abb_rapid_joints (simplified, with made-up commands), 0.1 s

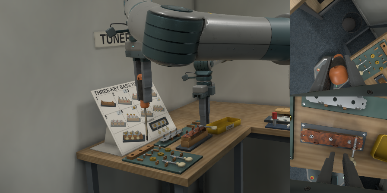R joints 81 37 -94 125 -102 86 -84, 474 -136 95, 0 0 -100, -14 -99 0, 22. L joints 97 63 -79 118 101 -103 110, 502 350 300, -1 -1 -100, 80 -59 0, 33. Torso joints 789. Base. Camera 67 1153 475, 47 -86 -19, -88 -46 -6
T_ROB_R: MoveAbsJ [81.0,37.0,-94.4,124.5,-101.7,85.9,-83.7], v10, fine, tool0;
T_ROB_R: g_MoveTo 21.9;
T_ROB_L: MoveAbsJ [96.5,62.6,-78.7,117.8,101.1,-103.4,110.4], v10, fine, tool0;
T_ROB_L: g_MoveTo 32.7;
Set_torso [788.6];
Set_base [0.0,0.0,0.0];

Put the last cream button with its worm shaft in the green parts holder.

T_ROB_R: MoveAbsJ [80.4,42.6,-94.8,126.1,-102.4,85.3,-87.4], v300, fine, tool0;
T_ROB_L: MoveAbsJ [96.5,62.6,-78.8,117.7,101.1,-103.4,110.4], v10, fine, tool0;
T_ROB_L: g_MoveTo 22.9;
Set_base [0.1,-0.2,0.0];
